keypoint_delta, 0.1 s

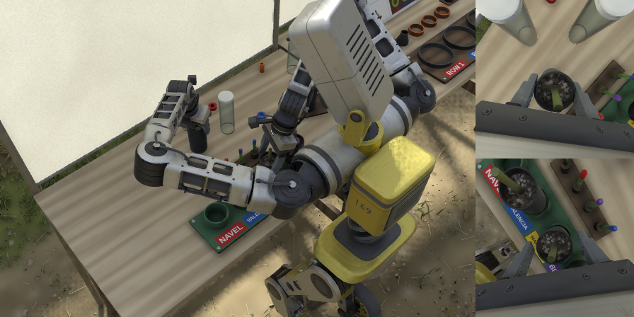R 59 1142 909, -28 95 -11, -35 1 94, 74. L -152 1142 1037, 11 96 27, 92 0 -39, 57. Base. Camera 1261, -2 78 62, 100 3 0

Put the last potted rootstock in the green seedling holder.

R500463500500501500500501500 L492488470499501494512500501 B500500500
